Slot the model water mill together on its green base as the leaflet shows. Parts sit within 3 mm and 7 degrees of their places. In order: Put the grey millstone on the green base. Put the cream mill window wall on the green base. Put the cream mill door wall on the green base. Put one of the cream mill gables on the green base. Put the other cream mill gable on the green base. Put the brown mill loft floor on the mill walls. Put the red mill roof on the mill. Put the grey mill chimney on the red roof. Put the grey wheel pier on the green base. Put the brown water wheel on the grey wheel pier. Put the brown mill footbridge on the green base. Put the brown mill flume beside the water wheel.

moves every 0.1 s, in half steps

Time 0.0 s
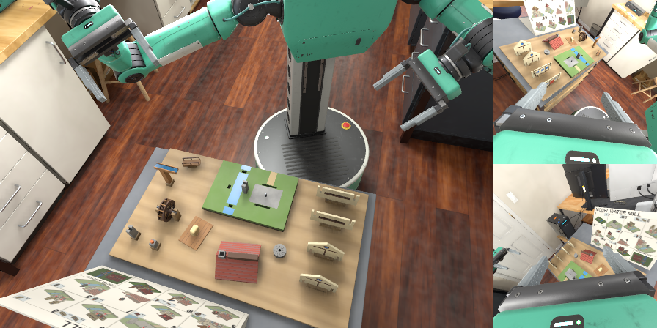C555 R432599370553547429415522451110e393653456 L565644385422560484467482593110e675665428

R502498504500500500488 L501498502
R512504496501500502500
R526514486503500505489
R543528475506500508500
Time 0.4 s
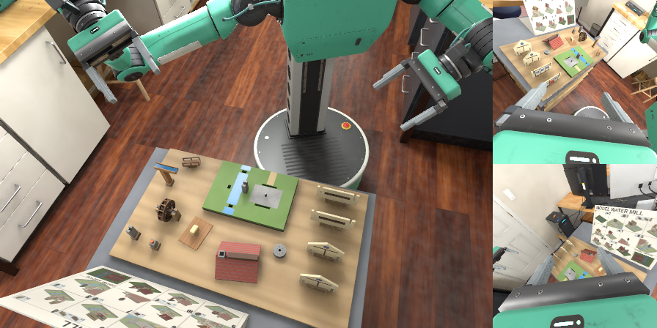C555 R436601367552549430415521452087e392651456 L565644385422561484467482593110e675665428

R561540465508500511488
R561542465508500511500
R545534474506500508500
R537528480504498507500e483410541 L502498504
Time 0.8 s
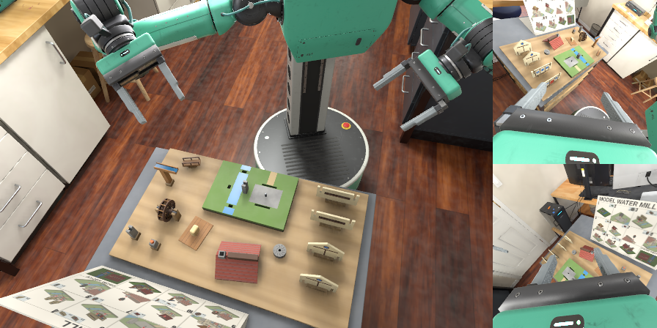C555 R447610359548557433414517453075e389639460 L565644385422560484467482593110e675665428

R532526483504500507500e486352568
R534530482506502506489e502324564
R541536476506502508500e524332528
R549542469507500510488e535360493
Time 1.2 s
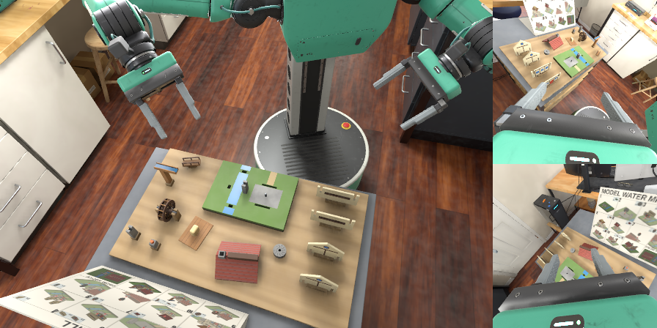C555 R456618354543564436412514454054e390605471 L565644385422560484467482593110e675665428

R555552464507500510500e543390461
R561560461508500511500
R563564462508500511500
R563566462508502511500
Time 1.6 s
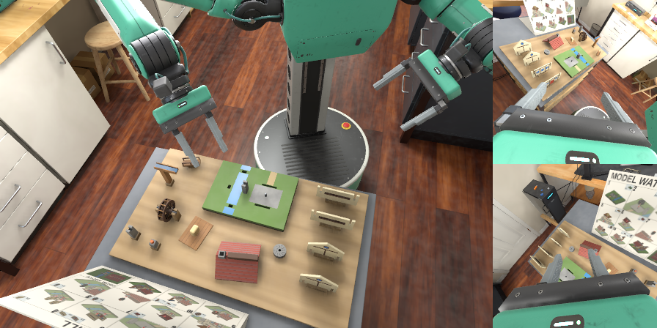C555 R469632345537571441411509455052e401583460 L565644385422561484467482593110e675665428

R562570463510502510500
R560574464510500510500
R556576466507500510500
R555576466507502510500e576474408
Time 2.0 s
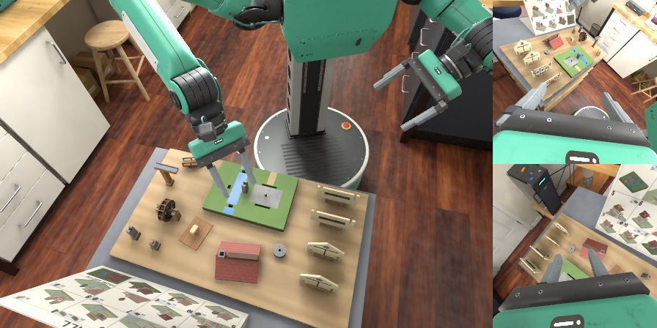C555 R482650336531579446410505456052e417571441 L565644385422561484467482593110e675665428

R551580468507502510500e559504407
R548584470507502510500e543534409
R542588473506502508500e530552416
R539590475506502506500e524564422
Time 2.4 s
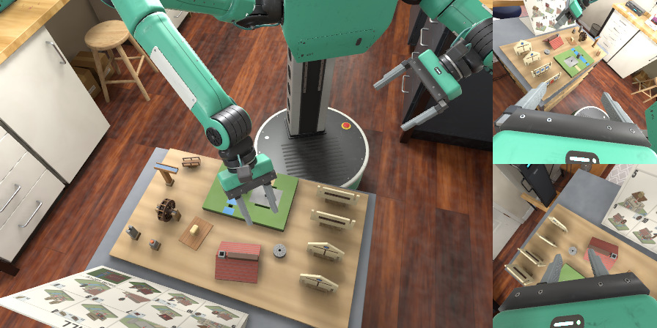C555 R492669329525584451409502458052e427576422 L565644385422560484467482593110e675665428

R534592479506502506500e522568427
R529592482505500504500e535554434
R522594486502500504500e543542441
R516594492502502504500e527558449
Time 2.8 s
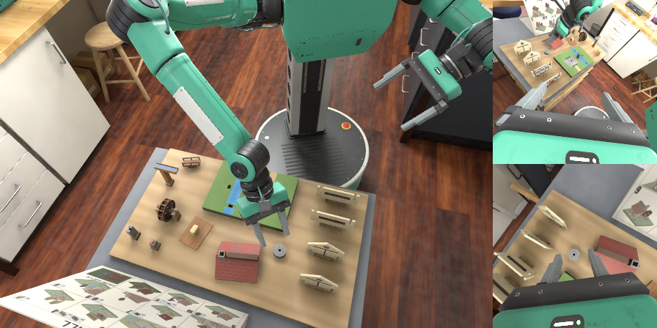C555 R498691325521586454409500458052e434587408 L565644385422560484467482593110e675665428

R510582497e511564460
R502560499
R501532502
hold
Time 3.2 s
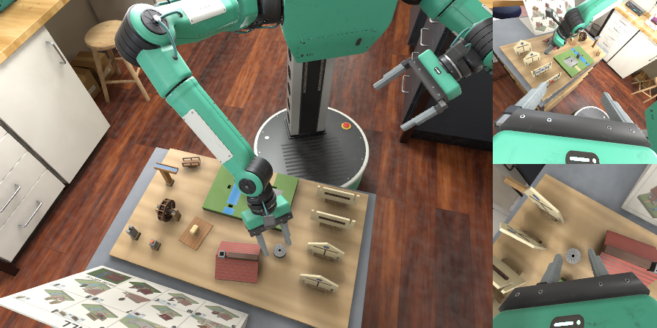C555 R499702324521586454409500459052e436597402 L565644385422560484467482593110e675665428

hold
hold
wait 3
R500496504
hold
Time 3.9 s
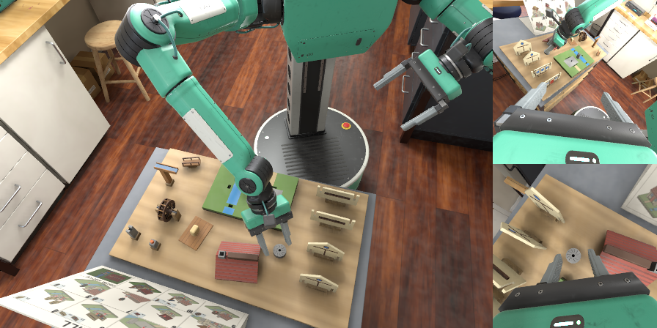C555 R499702324521586454409500459052e435596402 L565644385422560484467482593110e675665428

hold
R507512501500498500500
R513524500
R509528500498498501500
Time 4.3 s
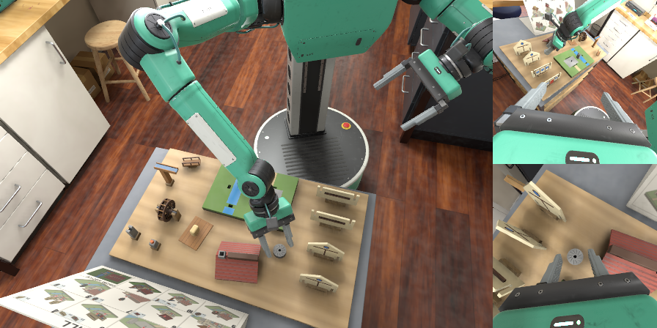C555 R500706324521586454409500458052e437598400 L565644385422560484467482593110e675665428

R503524501
R500514504
hold
hold
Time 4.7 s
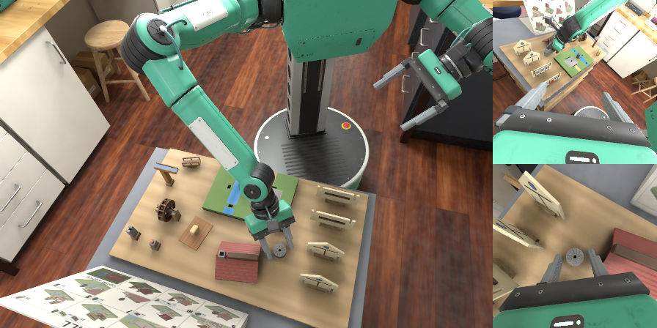C555 R500709324521586454410499457052e438600399 L565644385422560484467482593110e675665428

R501498502500500500460
R501498502500500500460
R501498502500500500460
R501498502500500500467
hold
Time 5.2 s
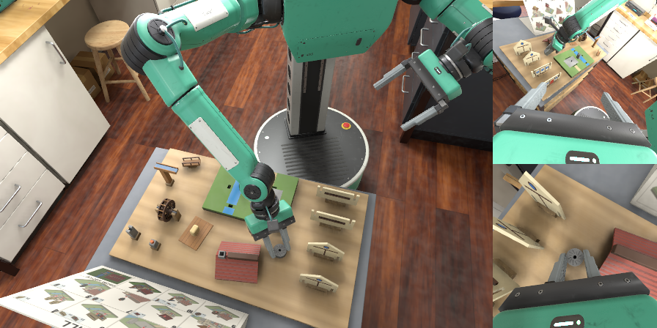C555 R500709324521586454410500457033e438600399 L565644385422560484467482593110e675665428

hold
R498480505
R498462513
R495454537
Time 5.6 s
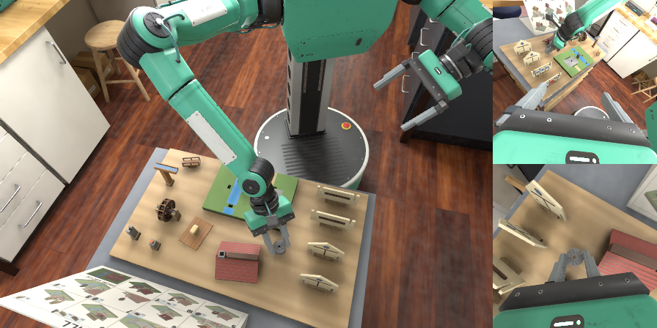C555 R500703326521586454410500457033e436598401 L565644385422560484467482593110e675665428

R489456560
R487462577
R484472585500498500500
R484482590
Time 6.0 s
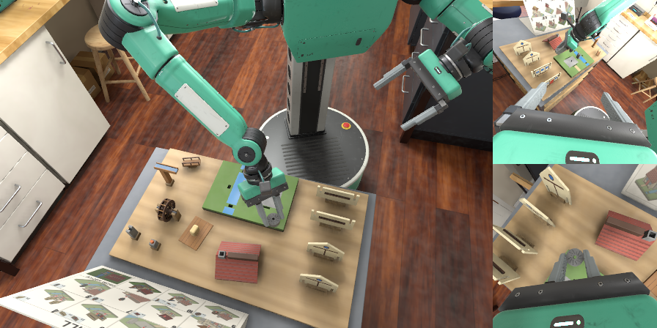C555 R497696343522586454410499457033e426592411 L565644385422560484467482593110e675665428

R483488591
R483496588
R487504582503498501500
R491514559
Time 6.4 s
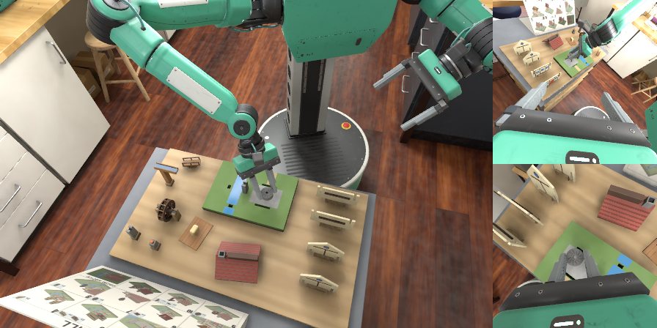C555 R493696360522586454410499456033e414595422 L565644385422560484467482593110e675665428

R495522532
R499516514500500500500
hold
hold
hold
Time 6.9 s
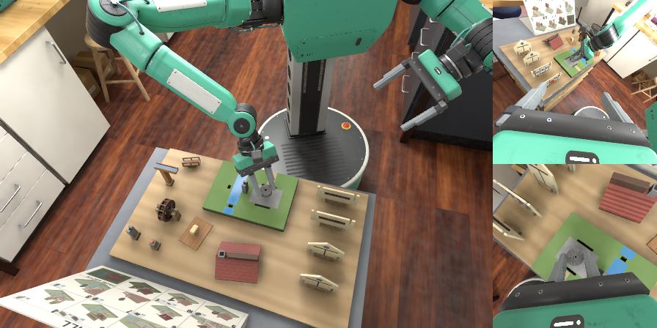C555 R493699364522586455410500456033e412598423 L565644385422560484467482593110e675665428

R499500503
R498506501
R498510501
R501508502
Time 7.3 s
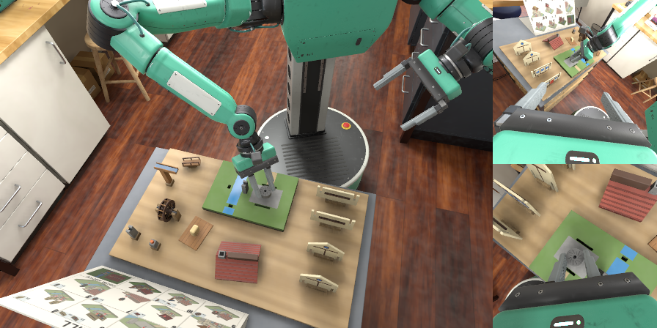C555 R492701364522586455410500456033e412599422 L565644385422560484467482593110e675665428

R501506502
R501506502
R501508502
R501508502
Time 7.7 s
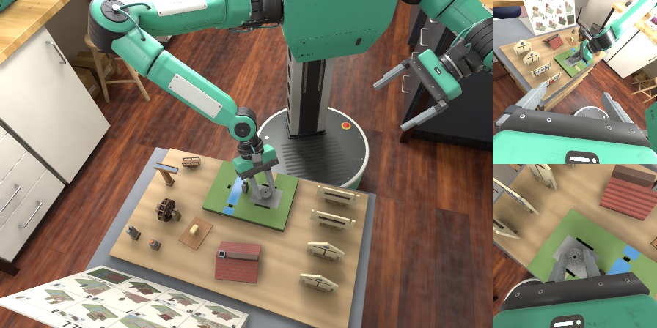C555 R492703364522586455410500456033e412600421 L565644385422560484467482593110e675665428

R501506502
R499506503
R499506503
hold
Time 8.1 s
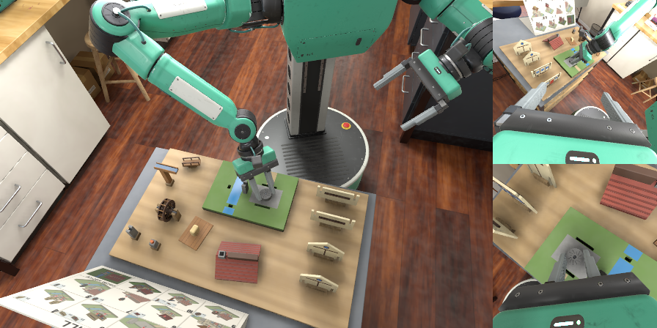C555 R492704364522586454410500456033e412602421 L565644385422560484467482593110e675665428

hold
R501500502501500502510
hold
R501498502500500500500
hold
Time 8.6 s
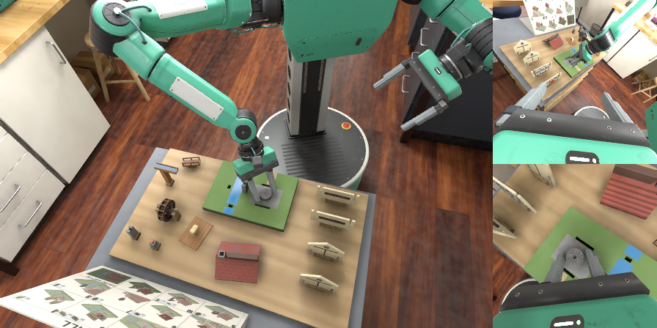C555 R492704364521587455410499456043e412602420 L565644385422560484467482593110e675665428

hold
hold
R501482502 L495502491499488498483
R499460503 L490506481500474496465
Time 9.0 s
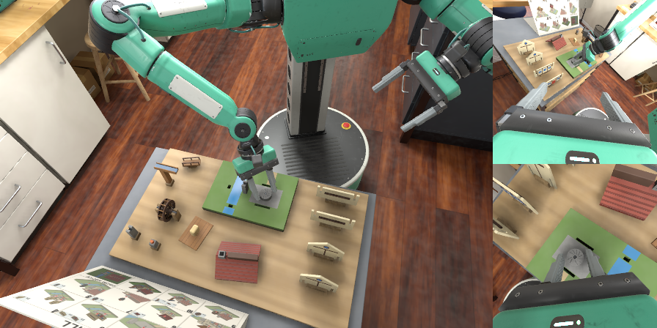C555 R492702364522587455410499456043e412601421 L564645383424561479461482590096e675665427

R488438502500506500500 L482508471501460493500
R470424500500512500500e486456546 L477512460502448490473
R450422499500520500500e476464561 L475516457502442487500
R433426497499528498500e466486568 L477516456505438488483
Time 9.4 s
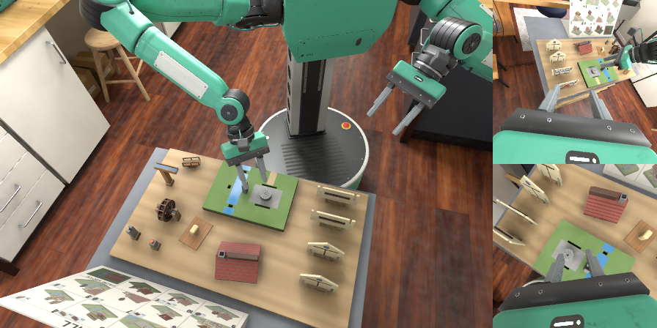C555 R484686363516586452406500467043e408593432 L559648374443567454428485568049e668661420

R419436498499534498500 L476516459506438490500
R410444498498538501500 L477518460506438490483
R406450498499540503500 L478520459508438489500
R403456497498540501500 L479522461509438491500
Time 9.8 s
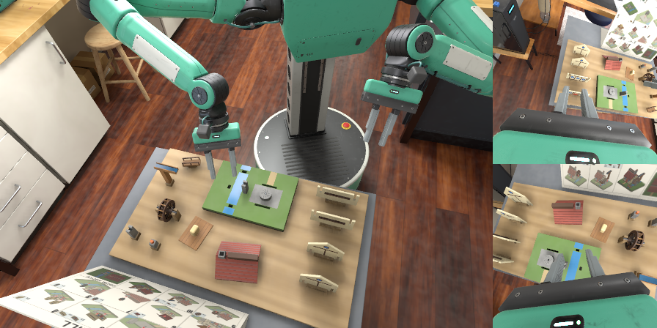C555 R464674363503586449400500495043e398596449 L553652364474574438404488526024e652656408

R399462497498542501500 L479524464510438493500e422454455
R397468498499544503500 L479524466512440493500e435422460
R398476500499544503500 L480524467512440496500e437414466
R402484500498542501500 L480526467512438496500e430418471
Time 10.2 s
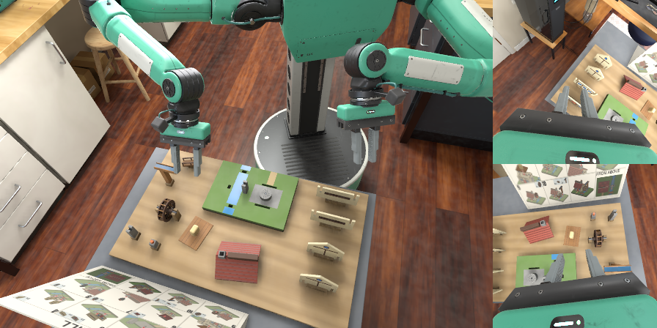C555 R444668362488585449403500523043e391608461 L549658357502579439402491485024e636641400

R423500500498532501500 L477528469512438498500e423428478
R448510500499522503500 L476530472512440501500e418436482
R474508502 L476536472511440503500e418442491
L476540472511440503500e414452496
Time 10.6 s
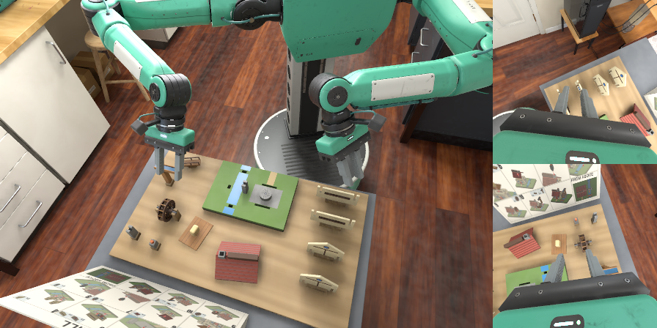C555 R432669362480585451408500539043e389617464 L542667349531585457423496436024e618627396

L475544475512440505500e407462500
R499496503 L472552477510440506500e407484504
L473566476508444507500e410522505
L475578479506454506500e423548509
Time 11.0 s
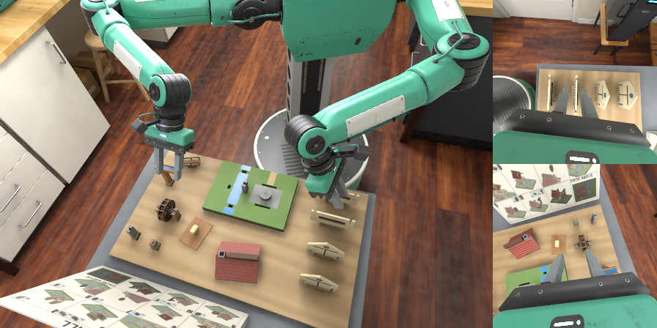C555 R431669362479585451408500539043e389617464 L536681343541589481459499409024e598623396

L485572490503472505500
L494552497500488504500
L501526502
hold
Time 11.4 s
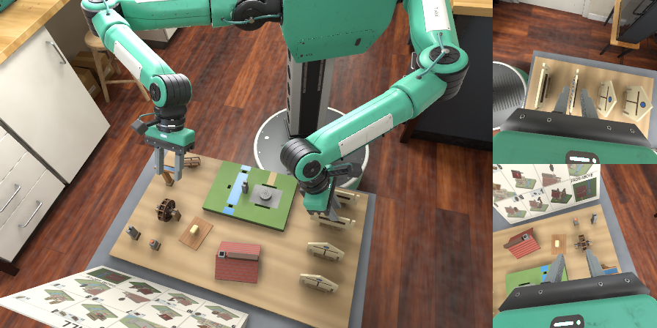C555 R432669362479585451408500539043e389617464 L535690342541590485468499405024e592631397

L501498502
L501498502500500500500
hold
hold
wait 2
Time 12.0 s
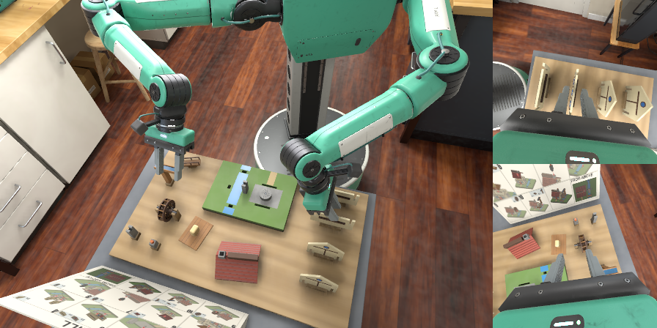C555 R431669362479585451408500539043e389618464 L534690342541590485468499405024e592631397

R501496506 L505496504
hold
hold
hold
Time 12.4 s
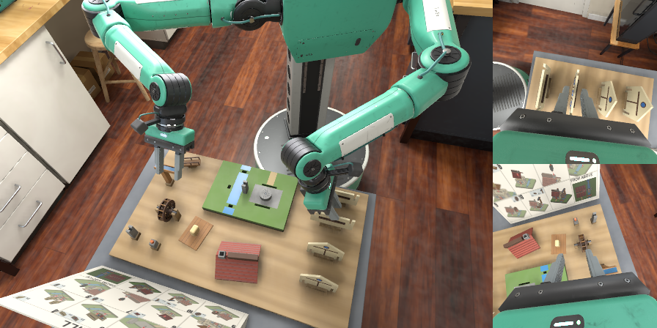C555 R431669362479585451408500539043e389619464 L535690342541590485468499405024e593631397

L498512501
L496528502
L498532501
L501526502
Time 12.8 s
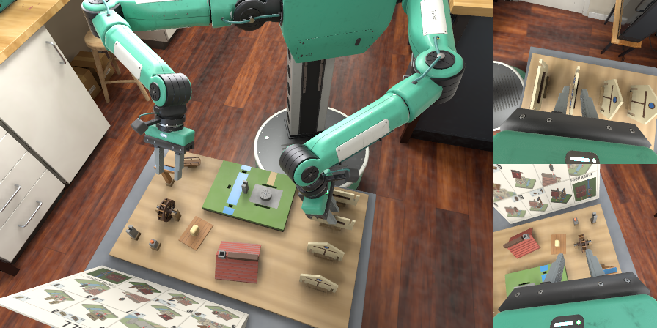C555 R431669362479585451408500539043e389619464 L534696342541590485468500405024e591634398

L502512504
L502502504
hold
L503498501498500501477
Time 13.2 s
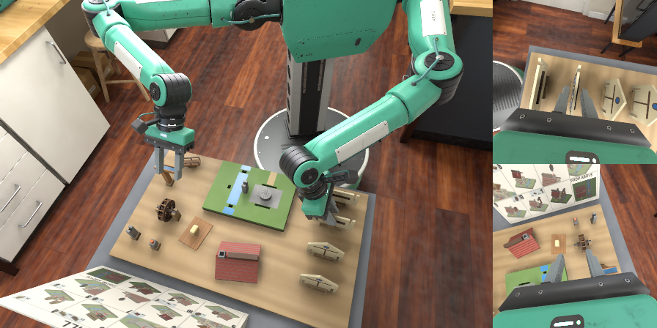C555 R431669362479585451408500539043e389619464 L534697342541590485468499405023e591635398

hold
hold
hold
hold
hold
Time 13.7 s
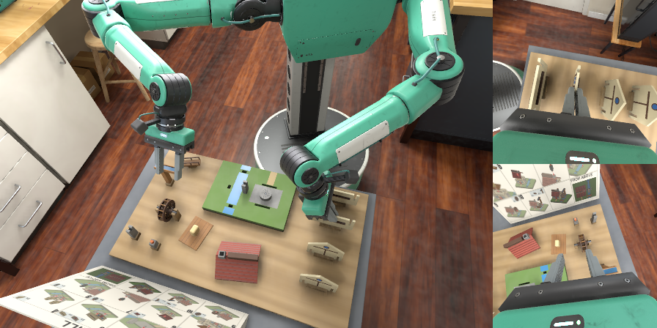C555 R431669362479585451408500539043e389619464 L534697342541590485468499405004e592635398

L501484502
L499470503500504500500
L493464504500520500500
L482464505500538500500
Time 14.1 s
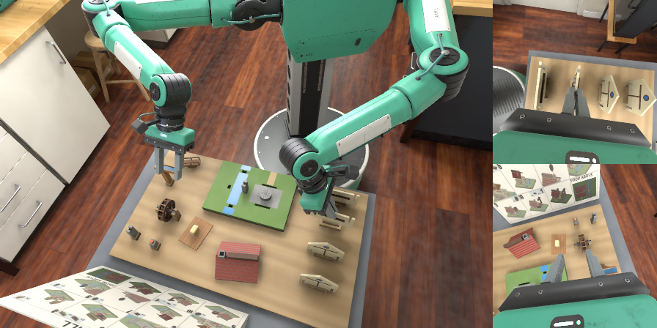C555 R431669362479585451408500539043e389619464 L533691342539590481457499410004e593632397

L475474504500552500500
L473482505500558500500
L472488506500560500500
L469490505500560500500
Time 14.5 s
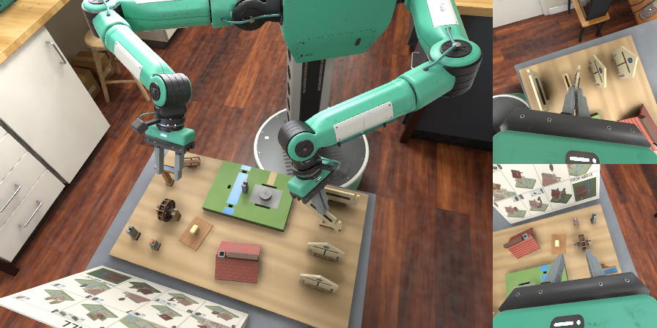C555 R431669362479585451408500539043e389619464 L526688343527590465422499437004e597627397

L468492508500560500500
L468494508501560502500
L468494508501560502500
L469494510500560500500
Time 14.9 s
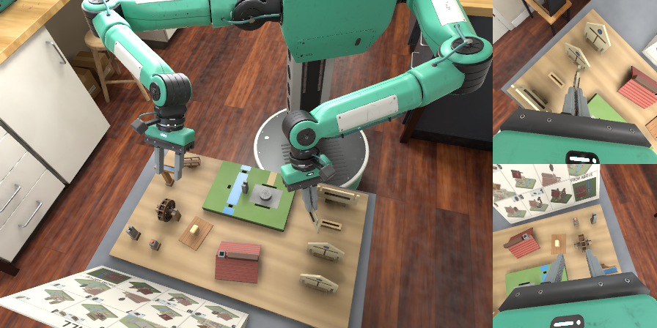C555 R431669362479585451408500539043e389619464 L518687344509590457402500479004e601626396

L467494511500562500500
L467494511501562502500
L470496511501560502500
L468498512501560502500
